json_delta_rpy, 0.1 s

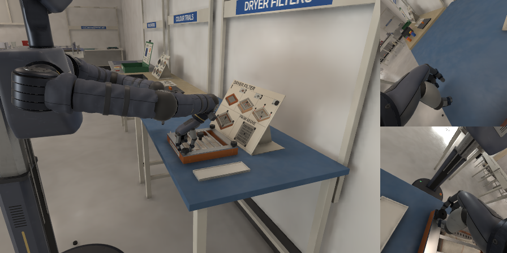R 521 -33 921, 0 0 -100, -100 8 0, 12, tips 15 28 124, 17 65 125, 7 45 63, -10 43 56, -22 42 51. L 498 335 927, 0 -2 -100, -27 -96 2, 28, tips 15 -17 125, 15 -76 125, 7 -43 74, -10 -40 66, -21 -39 59. Base. Camera 265 -953 1388, 27 90 -36, 96 -29 0

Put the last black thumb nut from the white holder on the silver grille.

{"right": {"grip": 0.00}, "left": {"position": {"x": -17.3, "y": 0.3, "z": 7.7}, "rotation": {"roll": -1.6, "pitch": 0.4, "yaw": 0.0}}}
